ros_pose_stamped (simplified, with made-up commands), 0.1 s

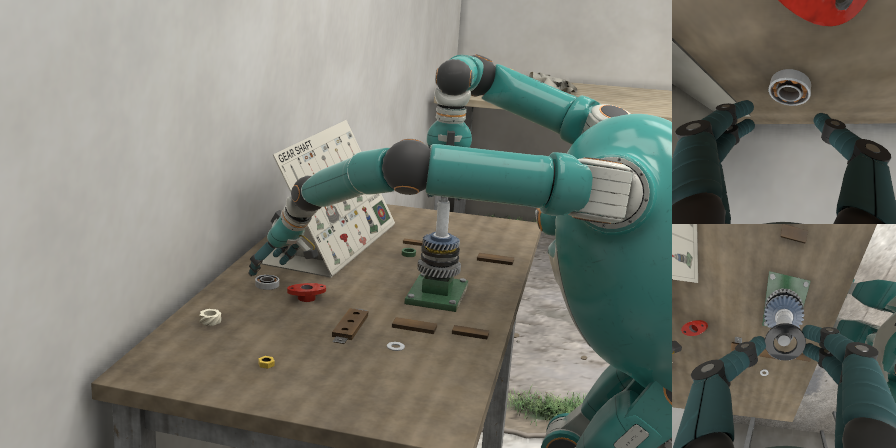R 382 3 236, 0 0 -100, -97 -26 0, 39, tips 0 -28 146, 12 28 147, -12 28 147. L 739 91 53, 50 -31 -81, 37 92 -12, 66, tips 0 42 145, 12 -41 147, -12 -41 146. Camera 60 1807 766, 28 -91 -32, -95 -30 3
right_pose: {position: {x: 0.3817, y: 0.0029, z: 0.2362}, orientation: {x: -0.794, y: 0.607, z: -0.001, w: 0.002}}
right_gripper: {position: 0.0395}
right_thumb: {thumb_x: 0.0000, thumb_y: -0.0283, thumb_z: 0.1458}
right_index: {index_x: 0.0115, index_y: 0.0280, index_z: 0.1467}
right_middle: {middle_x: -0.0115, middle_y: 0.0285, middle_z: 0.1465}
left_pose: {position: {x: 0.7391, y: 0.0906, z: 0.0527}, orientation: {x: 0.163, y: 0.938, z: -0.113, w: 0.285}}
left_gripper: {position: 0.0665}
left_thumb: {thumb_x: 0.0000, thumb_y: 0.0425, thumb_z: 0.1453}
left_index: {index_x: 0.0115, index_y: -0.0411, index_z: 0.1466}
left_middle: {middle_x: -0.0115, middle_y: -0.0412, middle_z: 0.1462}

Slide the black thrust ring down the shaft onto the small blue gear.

right_pose: {position: {x: 0.3828, y: 0.0028, z: 0.2212}, orientation: {x: -0.794, y: 0.607, z: -0.007, w: 0.002}}
right_gripper: {position: 0.0245}
right_thumb: {thumb_x: 0.0000, thumb_y: -0.0225, thumb_z: 0.1439}
right_index: {index_x: 0.0115, index_y: 0.0226, index_z: 0.1458}
right_middle: {middle_x: -0.0115, middle_y: 0.0234, middle_z: 0.1457}
left_pose: {position: {x: 0.7392, y: 0.0905, z: 0.0527}, orientation: {x: 0.163, y: 0.938, z: -0.113, w: 0.285}}
left_gripper: {position: 0.0669}
left_thumb: {thumb_x: 0.0000, thumb_y: 0.0431, thumb_z: 0.1453}
left_index: {index_x: 0.0115, index_y: -0.0414, index_z: 0.1467}
left_middle: {middle_x: -0.0115, middle_y: -0.0416, middle_z: 0.1462}
